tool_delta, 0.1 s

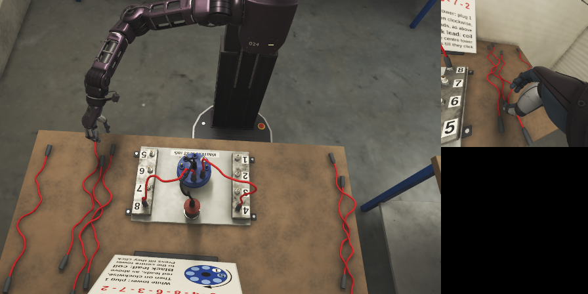R -336 1074 559, 28 93 -25, -64 -2 -77, 34, tips 12 16 105, 20 62 105, 5 62 105, -8 34 55, -18 33 50. Base. Camera 2069, 7 90 44, 100 -8 0

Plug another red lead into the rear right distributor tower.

R478491530494494517501t500500500i499501500m500501500r500500499l500500500 B500500500
